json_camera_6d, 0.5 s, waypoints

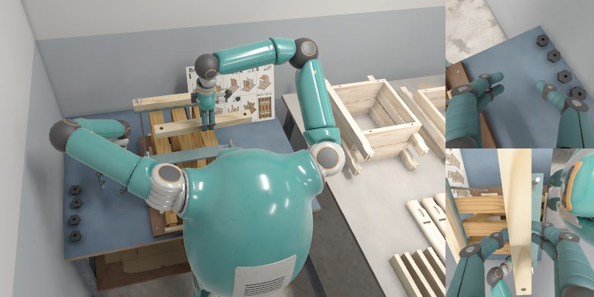R -60 -91 1284, -7 61 79, 27 77 -57, 30, tips 0 -24 145, 12 23 146, -12 24 147. L -417 151 1451, -22 94 27, -95 -26 14, 53, tips 0 36 145, 12 -35 146, -12 -34 147. Base. Camera 1360, 7 -65 -76
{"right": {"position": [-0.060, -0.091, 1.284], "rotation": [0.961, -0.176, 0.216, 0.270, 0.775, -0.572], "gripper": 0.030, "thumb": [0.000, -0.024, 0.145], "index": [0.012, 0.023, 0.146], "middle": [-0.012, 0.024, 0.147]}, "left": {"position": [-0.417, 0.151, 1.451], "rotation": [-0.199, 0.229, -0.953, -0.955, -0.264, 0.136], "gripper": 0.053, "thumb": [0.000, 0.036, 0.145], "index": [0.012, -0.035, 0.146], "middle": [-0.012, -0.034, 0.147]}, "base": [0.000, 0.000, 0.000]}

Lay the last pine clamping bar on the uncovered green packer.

{"right": {"position": [-0.101, -0.034, 1.274], "rotation": [0.967, -0.156, 0.203, 0.250, 0.753, -0.609], "gripper": 0.015, "thumb": [0.000, 0.000, 0.135], "index": [0.012, 0.006, 0.141], "middle": [-0.012, 0.004, 0.140]}, "left": {"position": [-0.418, 0.151, 1.451], "rotation": [-0.199, 0.229, -0.953, -0.956, -0.259, 0.138], "gripper": 0.054, "thumb": [0.000, 0.036, 0.145], "index": [0.012, -0.035, 0.146], "middle": [-0.012, -0.035, 0.147]}, "base": [0.000, 0.000, 0.000]}
